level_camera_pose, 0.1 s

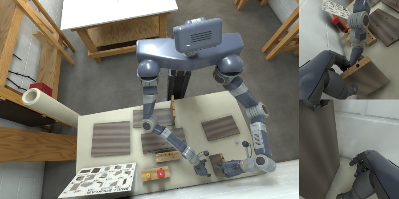R 303 1196 -8, 56 82 10, 19 -1 -98, 52, tips 15 1 125, 15 92 126, 6 43 74, -10 40 66, -21 39 60. L 357 1029 7, 0 100 0, 98 0 19, 30, tips 15 -24 124, 24 -69 125, 6 -69 125, -10 -40 66, -21 -39 59. Base. Camera 2031, -7 91 40, 100 8 0
R576799248556582510519499402052t500500500i500500500m500500500r500500500l500500500 L589757252500600500598500519030t500500500i500500500m500500500r500500500l500500500 B500500500

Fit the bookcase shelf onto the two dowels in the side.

R576799248556582510519499402051l500500499 L589758252500600500598500519024t500495500i500505500m500505500l501500500
